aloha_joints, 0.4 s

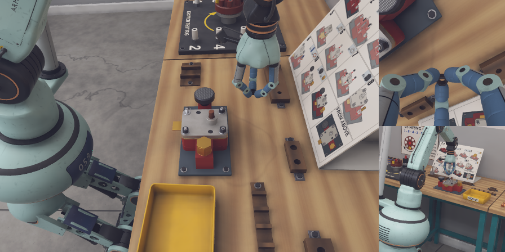R joints -11 21 90 -2 59 -22, 495 93 909, -1 0 -100, 83 55 -1, 8, tips 0 -12 146, 11 6 146, -10 6 145. Torso joints 162. Base. Camera 467 -460 1359, -16 67 -72, 98 17 -7
[-0.186, 0.358, 1.568, -0.043, 1.030, -0.382, 0.06, 0.000, -0.012, 0.146, 0.011, 0.006, 0.146, -0.010, 0.006, 0.145, 0.162, 0.000, 0.000, 0.000]

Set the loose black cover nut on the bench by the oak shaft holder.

[-0.183, 0.450, 1.603, -0.044, 0.895, 0.385, 0.00, 0.000, -0.004, 0.142, 0.001, 0.001, 0.140, -0.001, 0.001, 0.140, 0.162, 0.000, 0.000, 0.000]
